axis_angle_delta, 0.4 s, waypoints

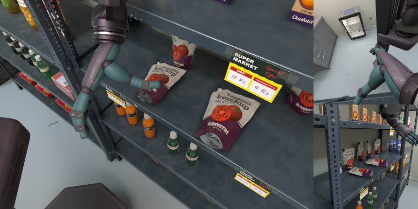R 19 -392 1220, -57 -44 -69, -38 89 -25, 96, tips 15 -36 106, 21 129 107, 4 130 109, -13 130 105, -30 123 86. Camera -241 -441 1583, 60 -4 -80, -12 -99 -5

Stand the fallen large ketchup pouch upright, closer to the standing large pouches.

position: 0.0 -1.0 -1.4; rotation: -0.66 -0.35 -0.66 23.2; thumb: 0.0 0.0 0.0; index: 0.0 0.0 0.0; middle: 0.0 0.0 0.0; ring: 0.0 0.1 -0.1; little: -0.1 0.2 -0.2
